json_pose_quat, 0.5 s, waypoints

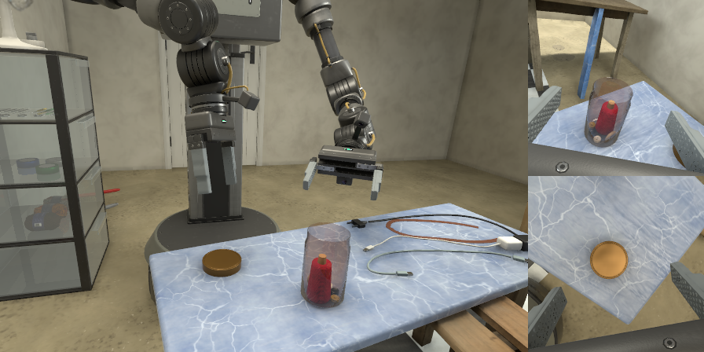R 588 -74 167, 26 9 -96, 84 -51 18, 110. L 645 139 166, 79 -56 -26, -58 -82 0, 110. Camera 1137 -146 352, -92 26 -30, 26 96 4
{"right": {"position": [0.588, -0.074, 0.167], "rotation": [0.025, 0.858, 0.496, 0.135], "gripper": 0.110}, "left": {"position": [0.645, 0.139, 0.166], "rotation": [0.185, 0.757, -0.240, 0.578], "gripper": 0.110}}

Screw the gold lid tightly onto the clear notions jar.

{"right": {"position": [0.588, -0.074, 0.084]}, "left": {"position": [0.645, 0.139, 0.083]}}
